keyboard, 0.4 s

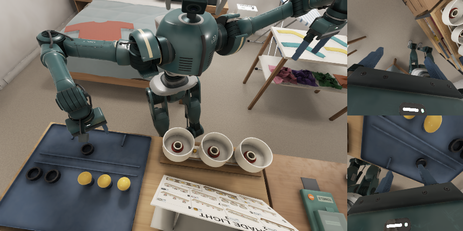R -258 572 305, 0 100 1, -85 1 -53, 68. L 531 335 562, 0 100 0, -89 0 -46, 110. Base. Camera 736, 5 81 58, 100 -7 0

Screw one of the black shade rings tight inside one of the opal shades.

R> a72 f34 w7 q5
